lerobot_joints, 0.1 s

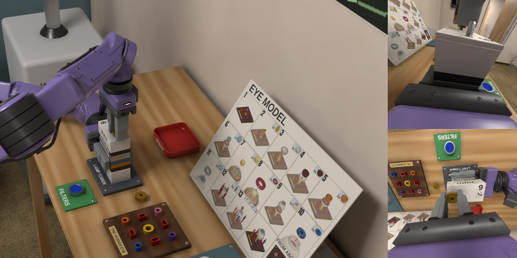R joints 126 13 58 74 -20 -97 69, 554 -53 164, 0 0 -100, -14 99 0, 26. L joints 49 29 122 81 122 56 -99, 555 -43 67, 3 -100 -7, -100 -3 0, 54. Torso joints 637. Camera 229 -1090 998, 36 71 -60, 91 -41 6
{"right_j1.pos": 125.5, "right_j2.pos": 12.6, "right_j3.pos": 57.6, "right_j4.pos": 73.9, "right_j5.pos": -20.2, "right_j6.pos": -97.0, "right_j7.pos": 69.2, "right_grip.pos": 27, "left_j1.pos": 48.9, "left_j2.pos": 29.1, "left_j3.pos": 121.7, "left_j4.pos": 80.6, "left_j5.pos": 122.3, "left_j6.pos": 55.9, "left_j7.pos": -99.0, "left_grip.pos": 57, "t1.pos": 636.9}

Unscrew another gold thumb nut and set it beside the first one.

{"right_j1.pos": 124.8, "right_j2.pos": 13.1, "right_j3.pos": 59.1, "right_j4.pos": 73.7, "right_j5.pos": -21.1, "right_j6.pos": -98.5, "right_j7.pos": 63.3, "right_grip.pos": 14, "left_j1.pos": 49.0, "left_j2.pos": 29.1, "left_j3.pos": 121.7, "left_j4.pos": 80.5, "left_j5.pos": 122.3, "left_j6.pos": 55.9, "left_j7.pos": -99.0, "left_grip.pos": 47, "t1.pos": 637.2}
